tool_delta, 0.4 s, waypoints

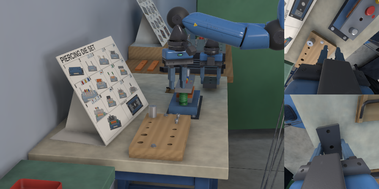R 295 479 1829, 0 100 0, -98 0 19, 58. L 116 381 1410, 0 100 0, 97 0 25, 28. Base. Camera 513, 0 28 96, 100 1 0

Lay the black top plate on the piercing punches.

R610525401500500497490 L499500500500500500500 B500500500
